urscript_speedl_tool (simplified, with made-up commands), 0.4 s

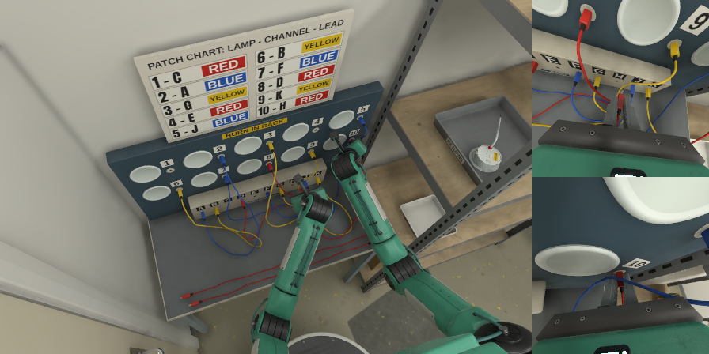R 320 1071 721, 31 54 78, 67 -71 22, 11. L 136 1119 547, -10 77 63, 94 -14 32, 11. Base. Camera 2031, 1 88 48, 100 -1 0

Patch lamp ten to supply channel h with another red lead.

right: speedl(in_tool([0.000, 0.000, 0.000, 0.00, 0.00, 0.00]), a=5)
right: rq_move(255)
left: speedl(in_tool([0.023, -0.013, 0.024, 0.00, 0.00, 0.00]), a=5)
left: rq_move(255)
set_base([0.000, 0.000, 0.000])
